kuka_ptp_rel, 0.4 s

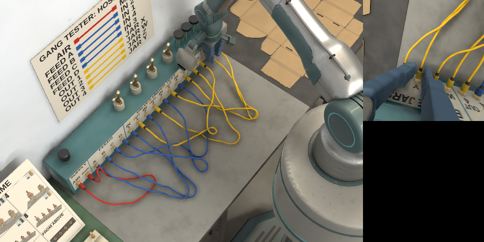R joints 19 71 82 -6 25 -14, 601 -211 62, 1 -5 -100, 0 100 -5, 18. Torso joints 414. Camera -46 659 1502, 34 -37 -87, -77 -64 -3

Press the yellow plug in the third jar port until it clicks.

PTP_REL {A1 1.42, A2 -10.56, A3 8.40, A4 0.86, A5 2.19, A6 -2.31}
GRIP(22.9)
